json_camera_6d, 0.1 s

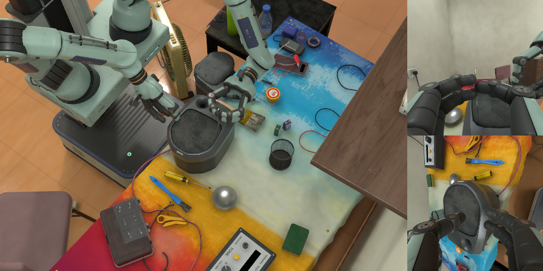R -117 -68 1692, 49 65 59, -68 -14 72, 40, tips 0 -32 177, 15 31 178, -15 30 178. L 50 -65 1635, -55 72 -42, -83 -47 29, 0, tips 0 11 158, 15 -7 160, -15 -7 160. Camera 2341, -4 -46 -89
{"right": {"position": [-0.117, -0.068, 1.692], "rotation": [-0.547, 0.751, -0.369, -0.678, -0.139, 0.722], "gripper": 0.040, "thumb": [0.000, -0.032, 0.177], "index": [0.015, 0.031, 0.178], "middle": [-0.015, 0.030, 0.178]}, "left": {"position": [0.050, -0.065, 1.635], "rotation": [-0.013, -0.507, -0.862, -0.835, -0.469, 0.289], "gripper": 0.000, "thumb": [0.000, 0.011, 0.158], "index": [0.015, -0.007, 0.160], "middle": [-0.015, -0.007, 0.160]}}

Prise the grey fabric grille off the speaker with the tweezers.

{"right": {"position": [-0.117, -0.068, 1.692], "rotation": [-0.547, 0.751, -0.369, -0.678, -0.139, 0.722], "gripper": 0.040, "thumb": [0.000, -0.032, 0.177], "index": [0.015, 0.031, 0.178], "middle": [-0.015, 0.031, 0.179]}, "left": {"position": [0.051, -0.063, 1.637], "rotation": [-0.014, -0.507, -0.862, -0.835, -0.469, 0.289], "gripper": 0.000, "thumb": [0.000, -0.012, 0.141], "index": [0.015, 0.014, 0.143], "middle": [-0.015, 0.012, 0.148]}}
